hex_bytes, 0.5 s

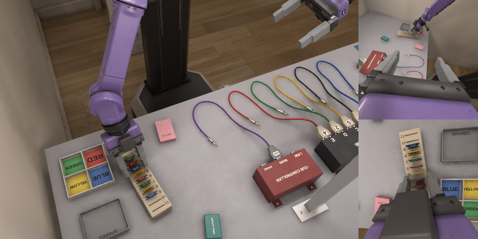R -115 731 354, 27 87 -42, -84 0 -54, 47. L 279 459 597, -80 48 -36, -43 -4 90, 94. Camera 780, 1 82 57, 100 -1 0

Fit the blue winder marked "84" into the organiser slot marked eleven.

8087FF7FA7F37FF818B37800800800800800800000
